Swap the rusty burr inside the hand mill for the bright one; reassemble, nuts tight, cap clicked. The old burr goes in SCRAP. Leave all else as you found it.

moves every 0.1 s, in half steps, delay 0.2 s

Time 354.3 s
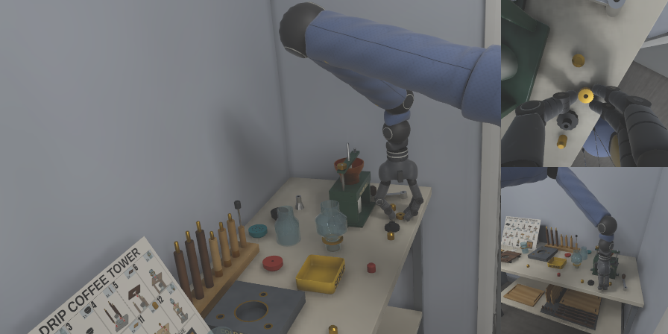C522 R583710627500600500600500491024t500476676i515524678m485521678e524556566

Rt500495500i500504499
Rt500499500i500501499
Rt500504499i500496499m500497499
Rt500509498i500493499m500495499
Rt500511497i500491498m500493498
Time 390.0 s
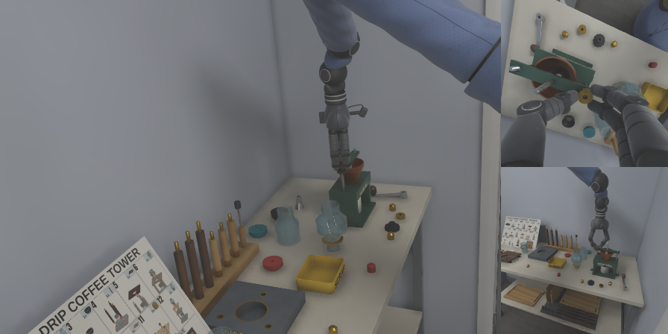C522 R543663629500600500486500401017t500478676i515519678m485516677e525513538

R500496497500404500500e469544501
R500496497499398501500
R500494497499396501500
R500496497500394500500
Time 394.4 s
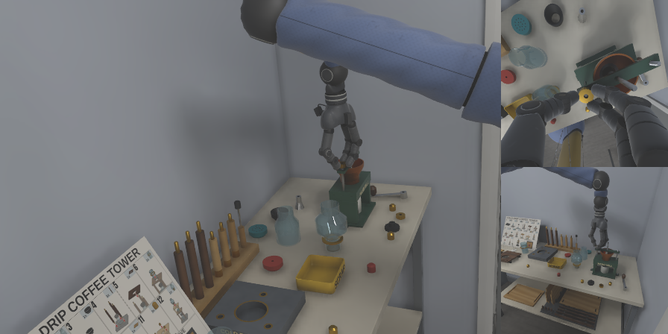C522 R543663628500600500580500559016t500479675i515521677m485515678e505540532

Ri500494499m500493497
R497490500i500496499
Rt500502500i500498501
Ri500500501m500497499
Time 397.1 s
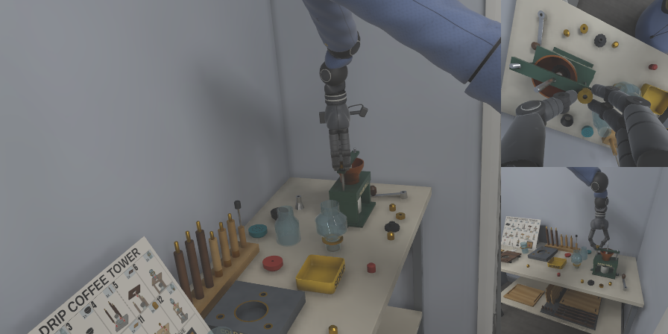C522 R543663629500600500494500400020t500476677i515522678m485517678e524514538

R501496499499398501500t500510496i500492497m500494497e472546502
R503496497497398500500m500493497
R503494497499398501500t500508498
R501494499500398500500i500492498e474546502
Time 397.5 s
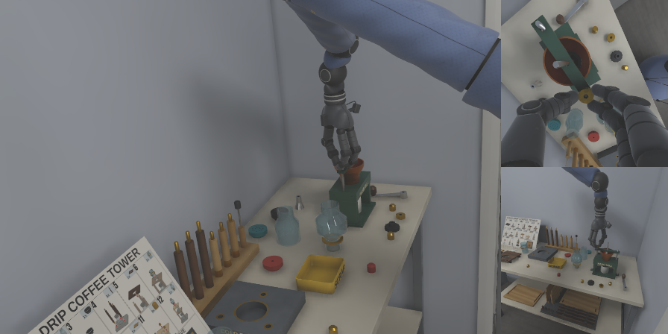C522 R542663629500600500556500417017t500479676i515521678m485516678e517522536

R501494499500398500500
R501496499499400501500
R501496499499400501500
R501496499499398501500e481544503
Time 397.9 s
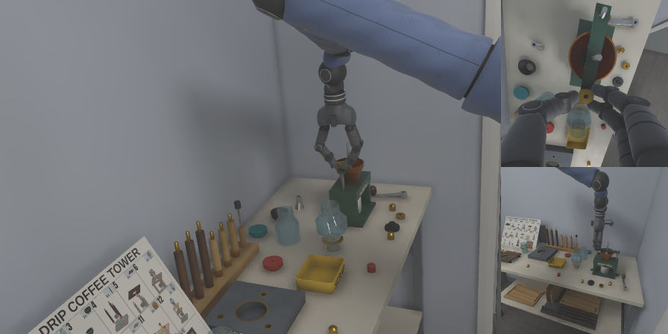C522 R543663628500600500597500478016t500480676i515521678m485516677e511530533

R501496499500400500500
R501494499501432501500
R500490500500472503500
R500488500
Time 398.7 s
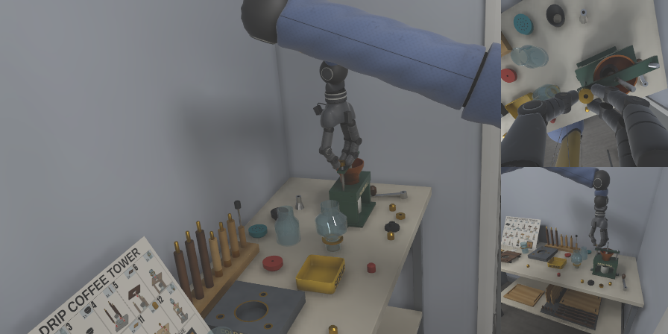C522 R543662628500600500580500560016t500479676i515520678m485516677e505540532

hold
R501496499501504501500t500504498i500495498m500496499
R501500499501512501500t500501500i500499500m500499500
R499500499500538500500t500499500i500501500m500501500
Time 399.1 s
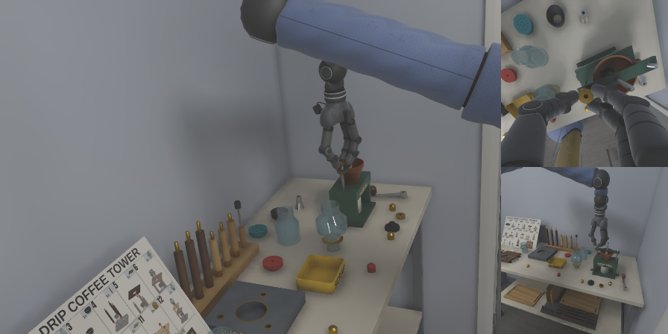C522 R543661628500600500580500560016t500480676i515520678m485516677e505540532

R500502500500568500500t500498500i500503500m500503500e518478516
R500500500501588501500t500496500i500504500m500504500
R501500499501596501500t500496500i500504500m500504500
R501498499503600500500i500502500e526466517
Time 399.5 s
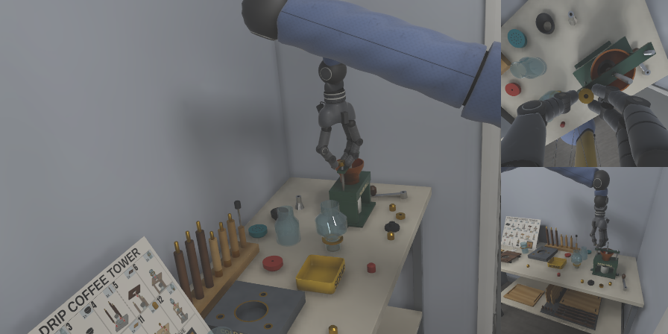C522 R542662628500600500593500536020t500478677i515522678m485518677e507537532

R501496499501600499500
R501496499501602499500
R503498500501602499500m500502500
R504498499501604501500t500505500i500494500m500496501e536464521
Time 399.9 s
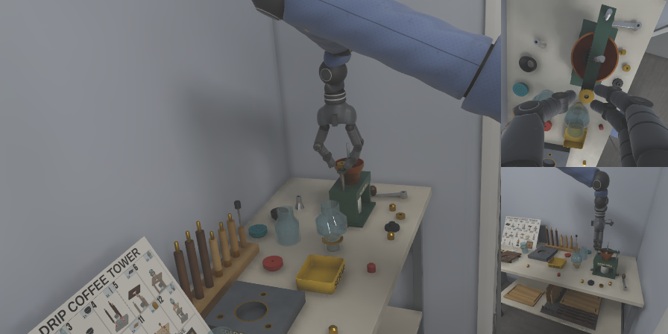C522 R542662629500600500594500465027t500474677i515525678m485522678e512528534

R504498499501606501500
R504498499501604499500t500505500i500494500
R503498497501602499500t500502500i500494500m500494500e534468520
R502498496501582499500t500502499i500498499m500497499
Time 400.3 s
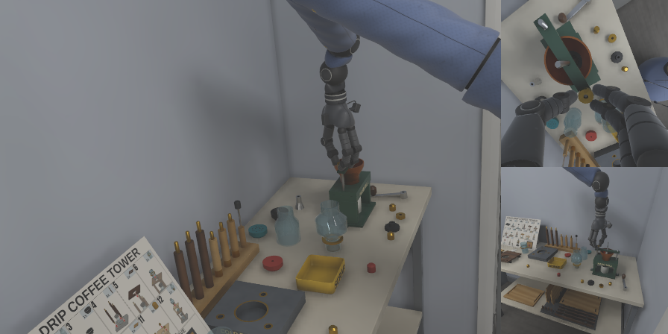C522 R543663629499600500542500409021t500477677i515522679m485520678e519520537

Rt500506498i500496498m500496498
R501496499500492500500t500511496i500495497m500495497
R500496497500450500500t500509497i500496498m500496498
R500496497500422500500
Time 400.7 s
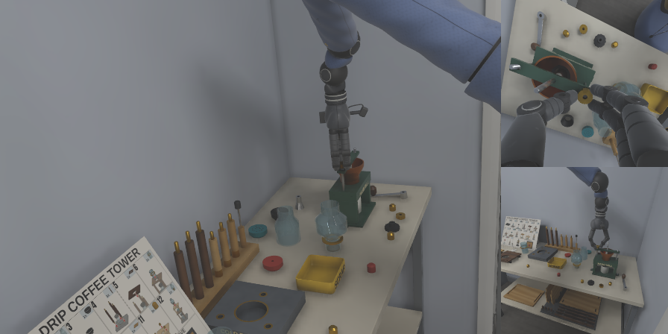C522 R543663629500600500488500401018t500477677i515519678m485517678e524513538

R500496497500406500500i500495499e470544500
R500494497499398501500t500509497i500493498m500495498
R502494496499398501500t500510497i500492498m500493498
R502496496499398501500
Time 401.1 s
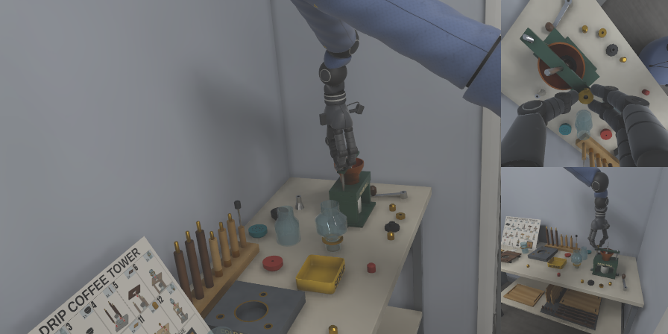C522 R543663629500600500538500407017t500479676i515520678m485517678e519519536

R500498497499400501500t500509497e474548502
R502496496500400500500i500492497
R502496496500400500500
R502496496499400501500e481544506
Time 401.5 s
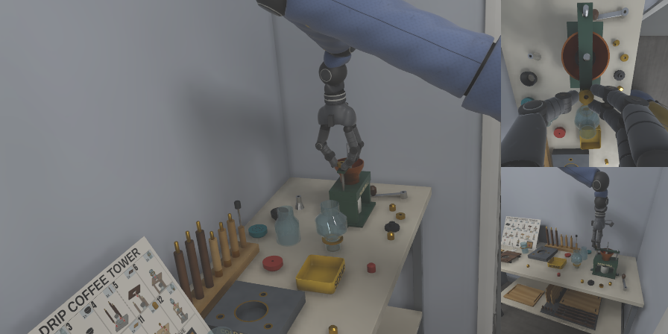C522 R542663629500600500591500459016t500480676i515520678m485517678e512529534

R502496496499400501500
R503496497499400501500
R501494499500428500500e491528505
R501492499500470500500
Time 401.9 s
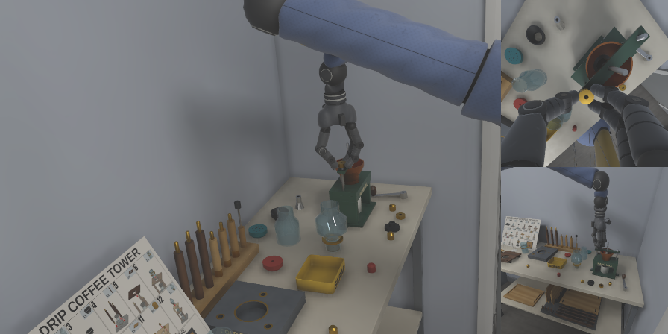C522 R543663628500600500595500531016t500480676i515520678m485518678e507537532

R501488499
R501486499
hold
R501492499
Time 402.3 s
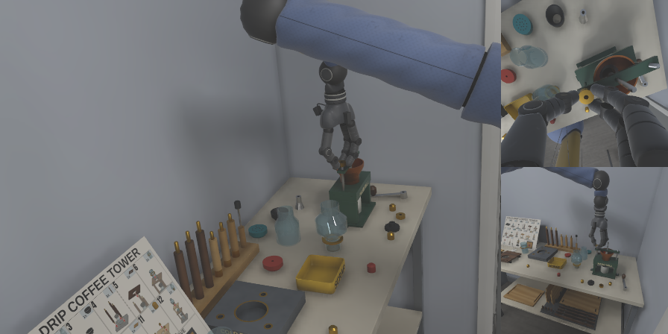C522 R543662628500600500580500560016t500480676i515520678m485518678e505540532

hold
hold
hold
R502480496
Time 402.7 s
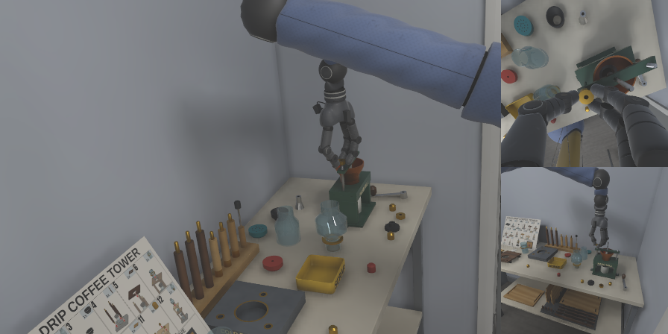C522 R543661628500600500581500559016t500480676i515520678m485517678e505539532

R499464499
R480458505
R458466514500502500500
R437494523500504500500
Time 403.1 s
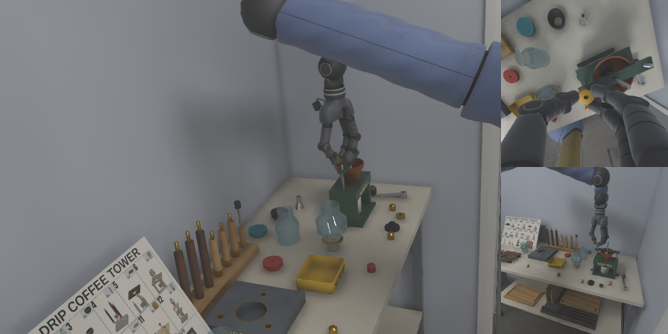C522 R542657628500600500581500559016t500480676i515520678m485517678e506537531

R424524529500506500500
R424550529500508500500
R432564527501508501500
R445576520501508501500e500550535
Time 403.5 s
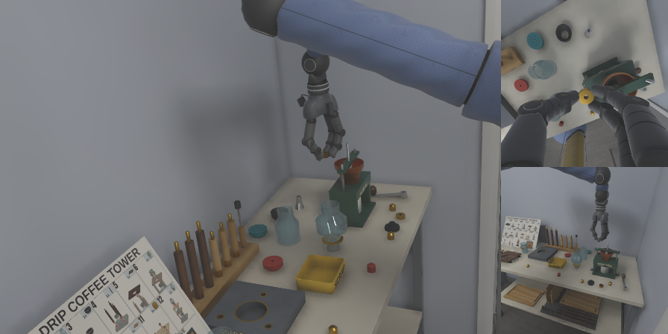C522 R530656633501600500582500557016t500480676i515520678m485517678e506537531

R454584515501510501500e500554535
R465592513503510503500e498562534
R476596509503508503500
R486596505501506501500
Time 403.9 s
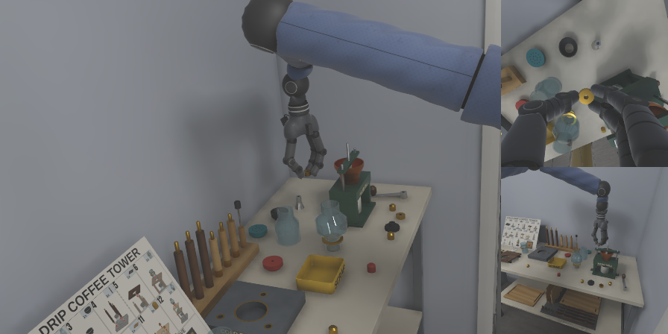C522 R516673638501600499586500552016t500480676i515520678m485517678e505547536

R493590501501506501500
R500578500
R501564499
R503552497e503542519
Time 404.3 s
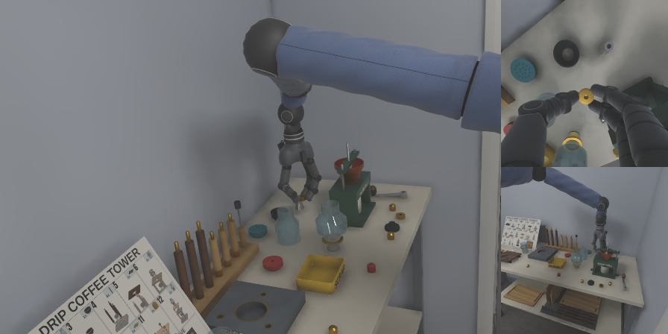C522 R512694640501600499588500547016t500480676i515520678m485517678e504560541

R503544497
R504530499
R504520499t500507497i500494498m500495498
R501508499t500502499i500498499m500498499
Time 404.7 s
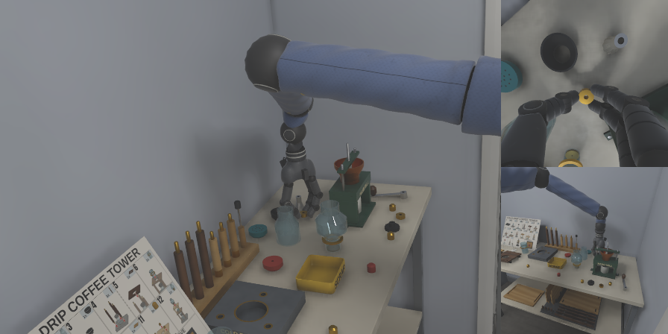C522 R512707640500600499588500547016t500480676i515520678m485517678e504568544

Rt500499500i500501500m500501500
Rt500498500i500502500m500502500
Rt500496500i500503500m500503500
Rt500495500i500505500m500505500
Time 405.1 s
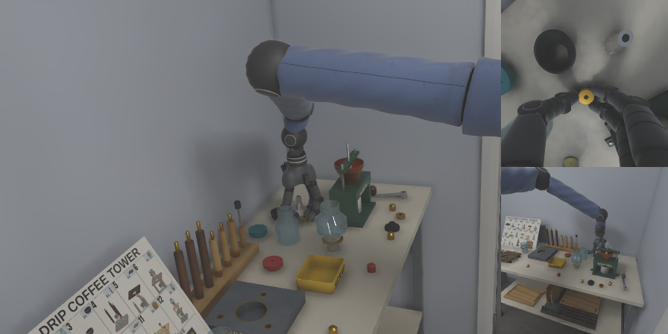C522 R512710640500600500588500547018t500479676i515521678m485518678e504570544

Rt500491501i500508500m500510500
Rt500491501i500509500m500511500
Rt500491501i500508500m500510500
Rt500493501i500504500m500504500
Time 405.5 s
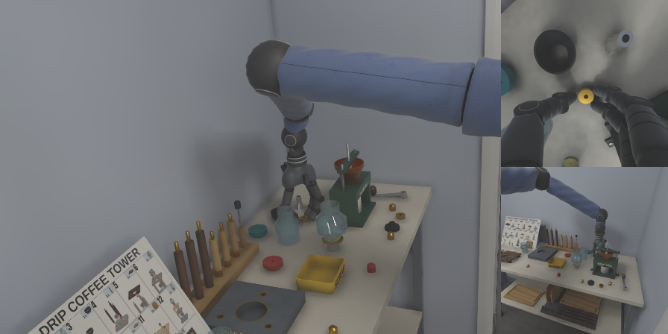C522 R512710640500600500588500547028t500474676i515526678m485524678e504570544

Rt500497501i500499500m500499500
Rt500503500i500497500m500497500
Rt500507499i500494499m500494499
Rt500510497i500493498m500493498
Rt500509498i500494499m500493499
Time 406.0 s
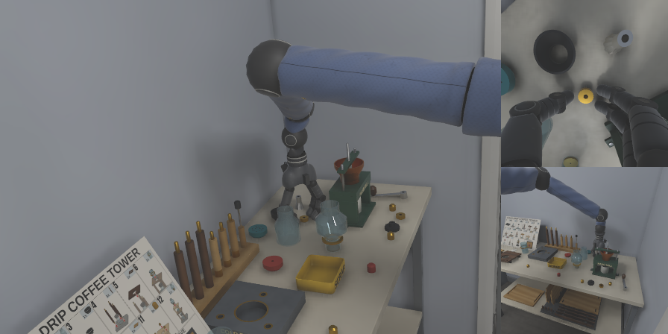C522 R512710640500600500588500547037t500470676i515530678m485529678e504570544

R503494497t500495502i500502501m500502501
R502478496i500504502m500505502
R502460496t500490502i500506501m500507501
R501438499t500487500i500512500m500513500
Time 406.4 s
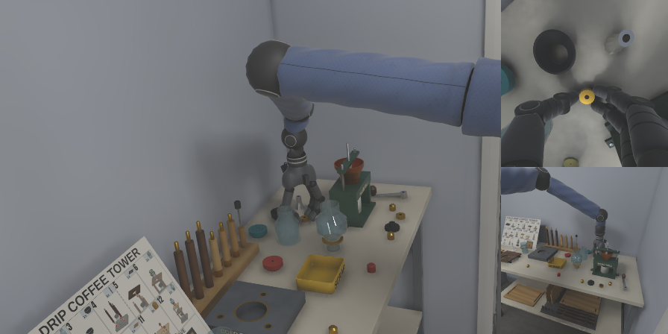C522 R512710640500600500588500547023t500478675i515524677m485523677e504571544

R501426499t500481500i500519500m500519500
R501418499500506500500t500476500i500525500m500525500e510452499
R503418497500512500500t500475500i500525500m500525500e513446499
R506418497500516500500
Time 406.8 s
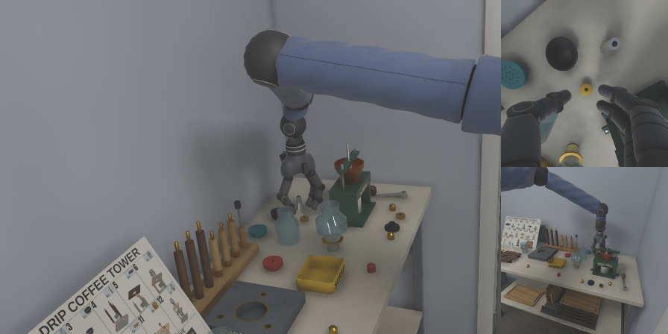C522 R512699640500600500588500547052t500462677i515536678m485536678e504563542

R506420497500520500500
R510420499499522499500
R511420498499522499500
R516420499500524500500
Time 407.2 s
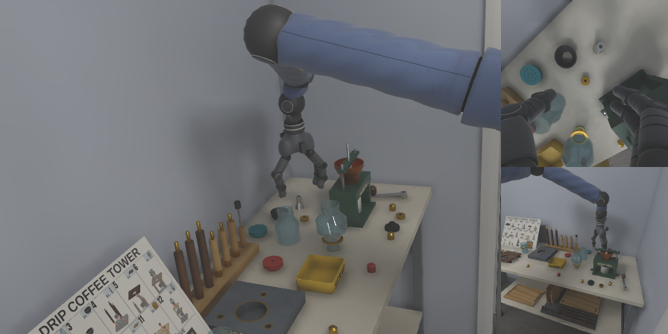C522 R512682640499600501593500536100t500438677i515560678m485560678e505550539

R517420498500526500500e527444505
R524420500500528500500
R530422500500528500500
R535428500499528499500
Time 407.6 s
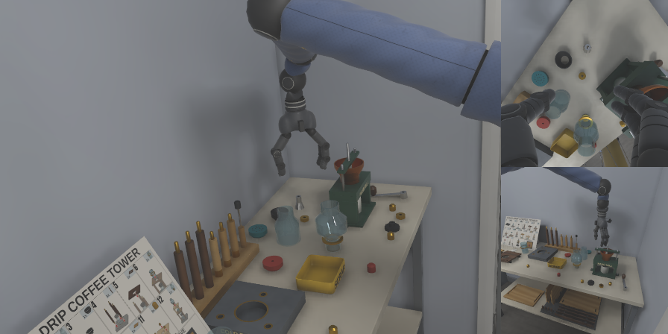C522 R515665640500600500598500519102t500437677i515561678m485561678e509537537

R541432500499528499500
R552440501500528500500
R562450503500528500500
R571468503500526500500
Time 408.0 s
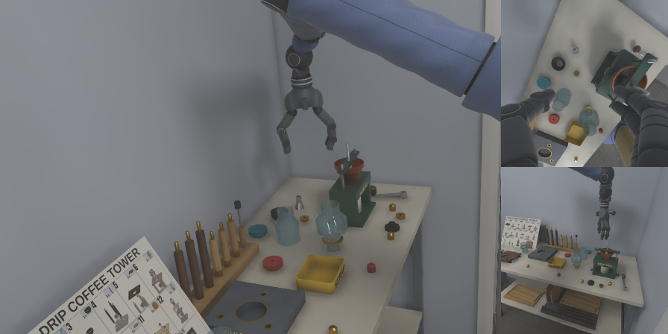C522 R523650641500600500600500498102t500437677i515561678m485561678e515526536

R575488505499526499500e528488531
R572512505499524499500e524502535
R568532503500522500500e515516537
R555550501501522499500e508530539
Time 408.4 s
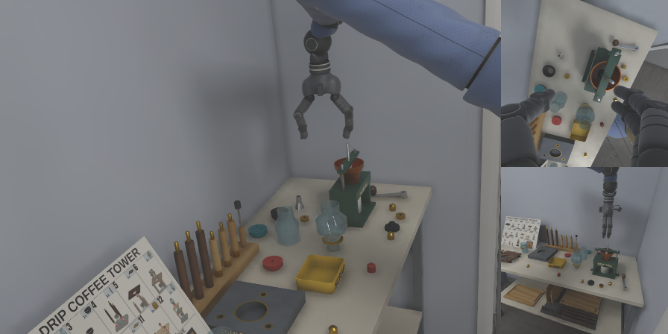C522 R537643642500600500597500478102t500437677i515561678m485561678e521519539

R541560500501520499500
R528568498501516499500
R517568498500512500500
R509562498500506500500
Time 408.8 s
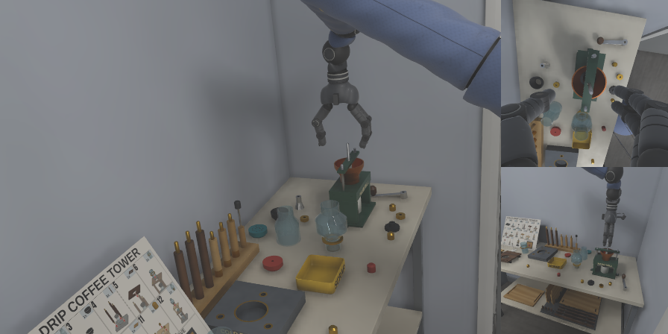C522 R548654643500600500593500462102t500437677i515561678m485561678e523523545

R504554499
R502540496
R502524496
R502510496
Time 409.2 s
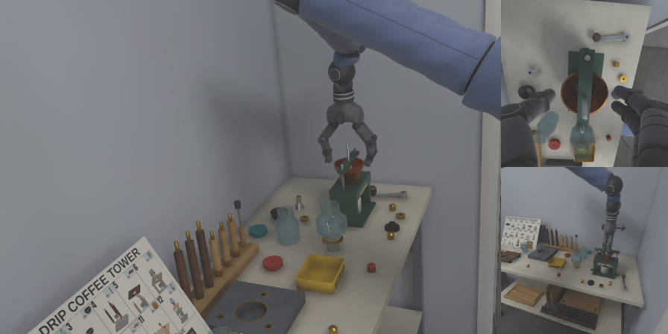C522 R550668643500600500590500457102t500437677i515561678m485561678e521531550

R503502497
hold
Rt500507500i500495500m500496500
Rm500495500
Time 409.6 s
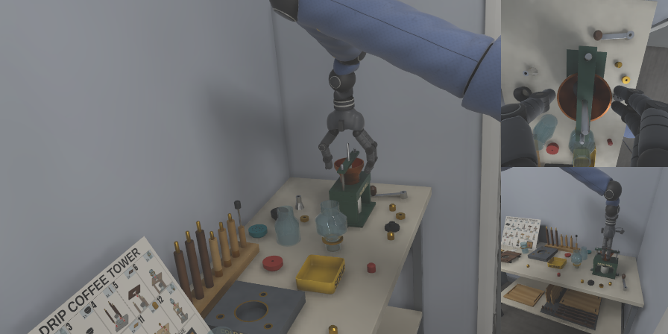C522 R550672643500600500590500457102t500437677i515561678m485561678e520533550

Ri500494500m500495500
Rt500502500i500494500m500495500
Ri500495500m500495500
Ri500495500m500495500
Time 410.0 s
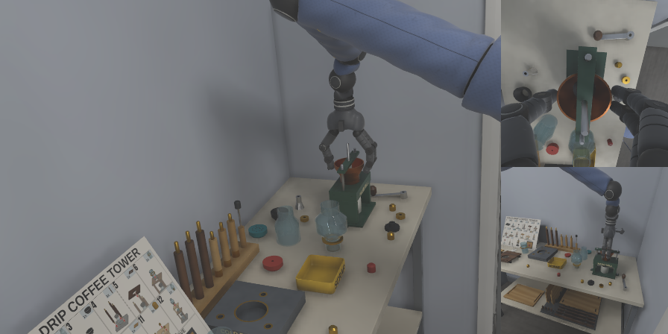C522 R550672643500600500590500457090t500443677i515556678m485557678e520534550

Rt500502500i500495500m500495500
Rt500503500i500495500m500495500
Rt500505500i500500501m500495500
Rt500501500i500499500m500499500
Rt500504500i500497500m500498500
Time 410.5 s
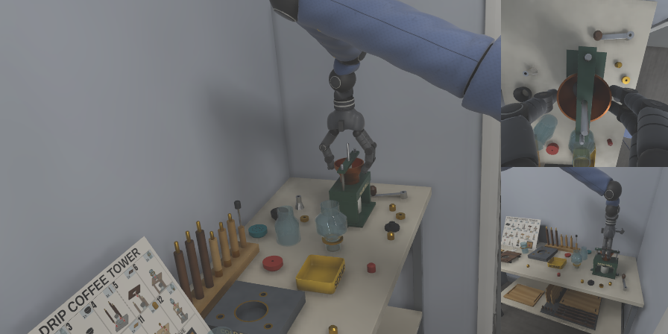C522 R550672643500600500590500457084t500444677i515551678m485550678e520533550

Rt500507500i500493500m500495500
Rt500508500m500494500
hold
Rt500509499i500492499m500493499
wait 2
R501478499
R501460499
R502446496e513472496
R502440496
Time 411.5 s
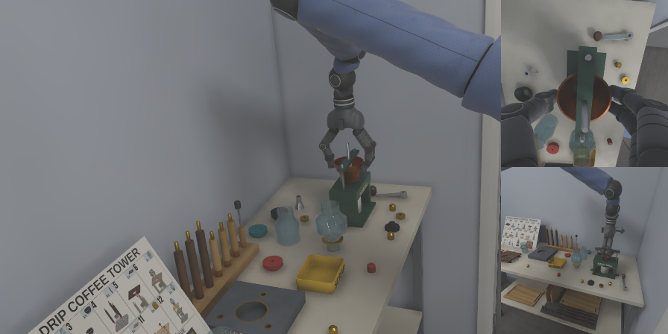C522 R550670644500600500590500457081t500445676i515549678m485549678e521533550

R500436497
R500440497
R500440500
R501442499
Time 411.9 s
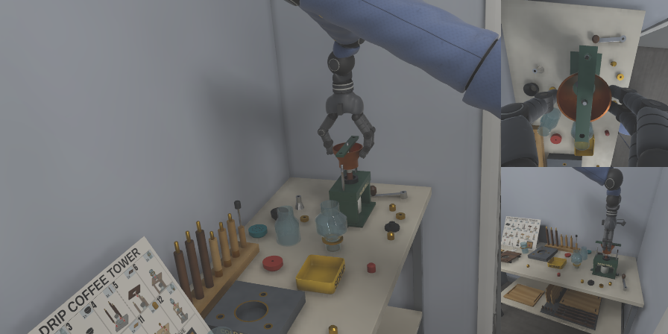C522 R550658643500600500590500457081t500445676i515549678m485549678e522525547

R501440499
R503440497
R501440499
R500442503
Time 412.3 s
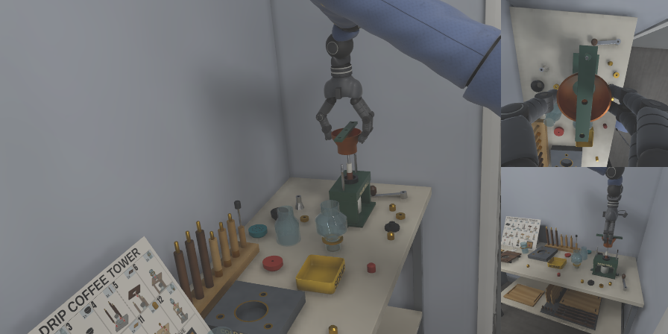C522 R550646643500600500590500457081t500445676i515549678m485549678e524519543

R495460524500496500500e524490524
R491484546500494500500e530508548
R486518570500492500500e532534571
R484546583500488500500
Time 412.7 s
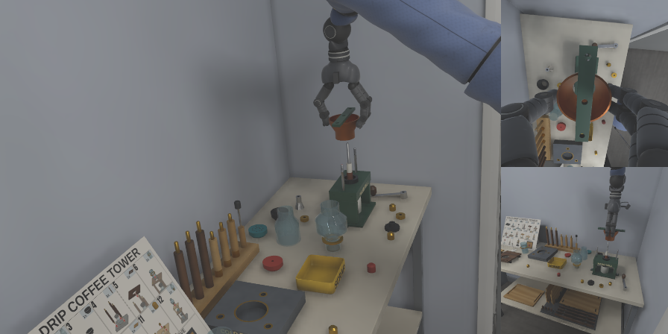C522 R549637647500600500591500459081t500445676i515549678m485549678e527514542

R482564581501484501500
R484574574501484501500
R484580566501484501500
R487584560503482503500
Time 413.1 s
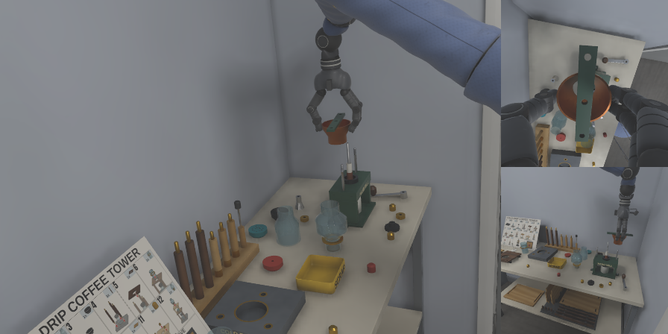C522 R545648664501600499595499468081t500445676i515549678m485549678e533523557

R491592552503482503500
R492598545503484503500
R493600534501486501500
R496600522501488501500e518590546
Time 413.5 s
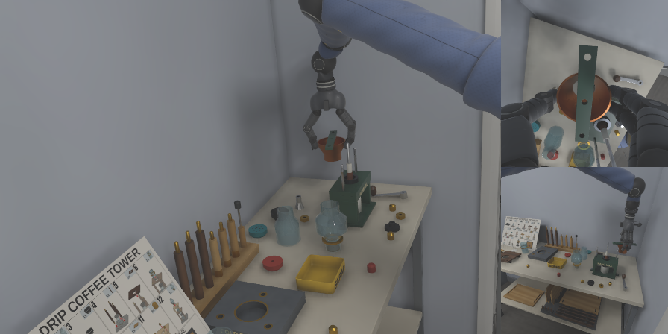C522 R542668677500600499598499480081t500445676i515549678m485549678e537540571

R499588511504492502500e513574535
R503572503504496502500
R502560496
R503552494
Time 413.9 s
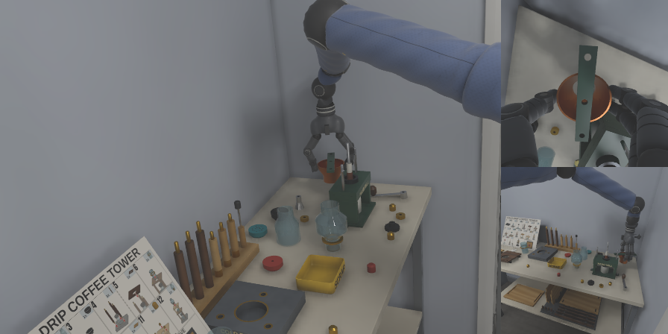C522 R540689682500600499599500487081t500445676i515549678m485549678e539556579

R503538497
R501524499t500506500i500495500m500496500
R503510497t500502500i500498500m500499500
Rt500499500i500501500m500501500
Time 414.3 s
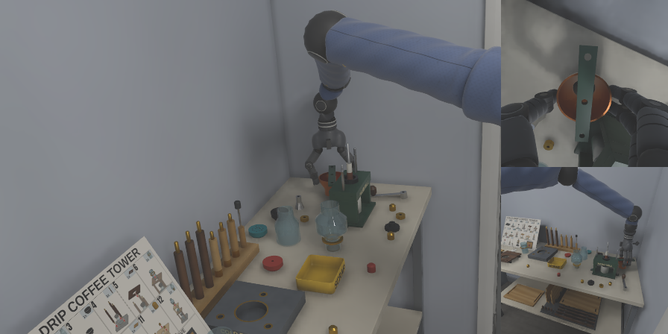C522 R541700682500600500599500487081t500445676i515549678m485549678e539564581

Rt500498500i500502500m500502500
Rt500497500i500504500m500503500
Rt500496500i500504500m500504500
Rt500492500i500510500m500511500
Rt500495500m500509500
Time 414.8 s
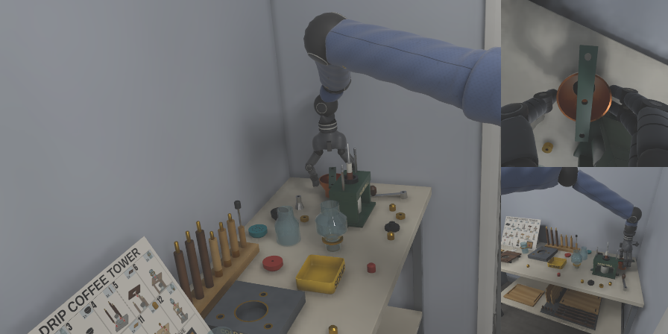C522 R541701682500600500599500487086t500443677i515552678m485551678e539565581

hold
hold
Rm500501500
hold
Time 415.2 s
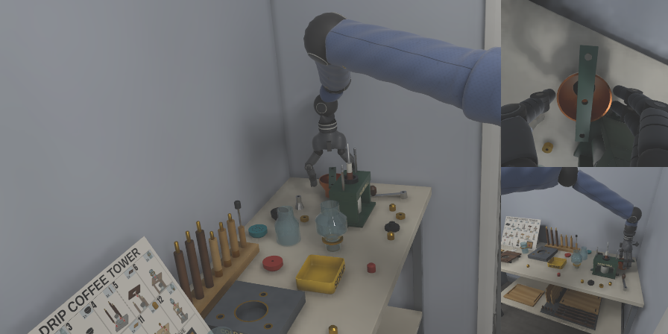C522 R541701682500600500599500487102t500437677i515561678m485561678e539565581

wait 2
R500478497
R500462497t500505500i500496500m500495500
R502450496t500513500i500488500m500488500
R505446493500502500500t500512500m500488500
R503446492500504500500i500488500m500488500
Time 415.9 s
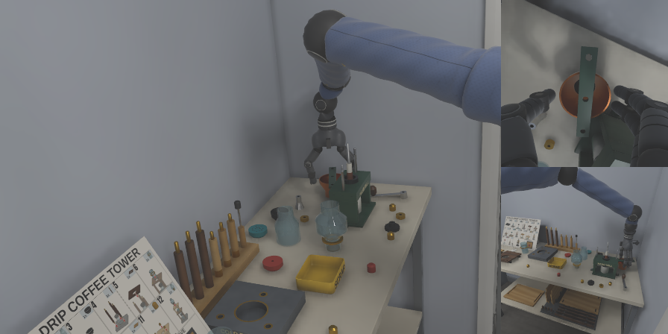C522 R540697682500600500599500487101t500438677i515561678m485560678e538563580

R503446492500506500500t500504500i500488500m500488500
R502446490499506499500t500508500i500488500m500488500
R503446489499506499500t500511500i500488500m500488500
R503446486500506500500t500512500i500488500m500488500
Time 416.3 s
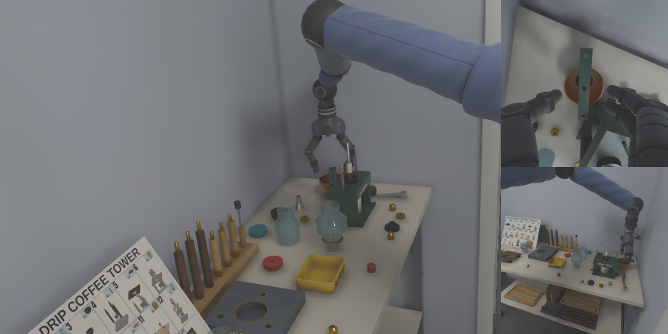C522 R541686681500600501599501485074t500449677i515546678m485546678e537555577

R505446482500506500500t500512500i500487500m500488500e511468498
R502446479499506501500t500512500i500489500m500490500e510470496
R505448479500506500500t500512500i500494500m500495500e507474496
R507450478499508499500t500505500i500497500m500496500
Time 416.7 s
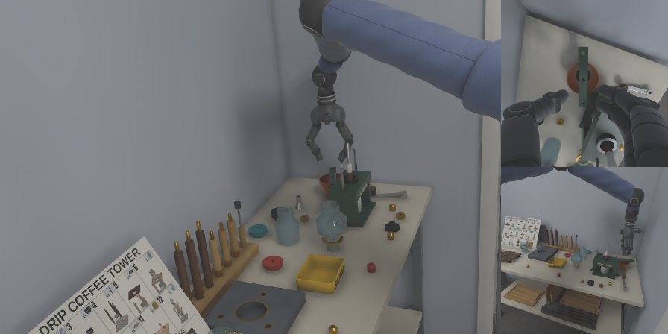C522 R541675679500600500598500480047t500462677i515532678m485531678e537546574

R505450476499508499500t500501500m500499500
R508452473500508500500t500502499i500496499m500497499
R506452471500506500500t500501500i500499500m500499500
R507452469500506500500t500503499i500498499m500498499
